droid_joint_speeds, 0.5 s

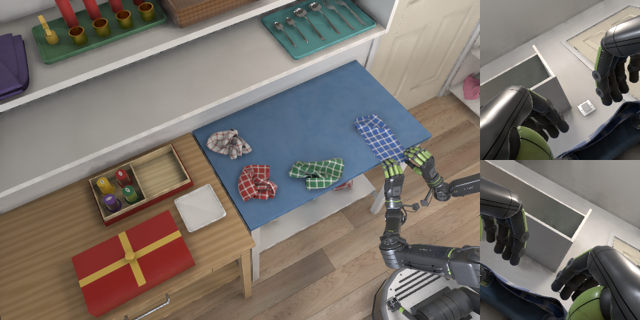R joints 45 17 -105 57 -94 -86 147, 556 -42 805, 95 31 1, -5 13 99, 27, tips 15 24 125, 21 67 125, 4 64 126, -12 67 121, -28 67 109. L joints 38 18 -89 59 -104 -79 144, 556 47 808, 97 -26 0, 4 12 -99, 28, tips 15 -23 124, 21 -65 126, 4 -67 125, -12 -67 122, -27 -68 109. Torso joints 376. Base. Camera 29 936 2206, 50 -21 -84, -44 -90 -4

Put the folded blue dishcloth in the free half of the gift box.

[-0.02, -0.02, 0.00, -0.06, -0.01, -0.01, 0.03, 0.91, 0.000, 0.014, 0.000, 0.000, -0.015, 0.000, 0.000, -0.018, -0.001, 0.000, -0.015, 0.000, 0.000, -0.015, 0.000, -0.01, -0.02, 0.00, -0.05, -0.01, -0.02, 0.03, 0.90, -0.001, -0.015, 0.000, 0.000, 0.019, 0.000, 0.000, 0.015, 0.000, 0.000, 0.018, 0.000, 0.000, 0.015, 0.000, 0.000, 0.000, 0.000, 0.000]
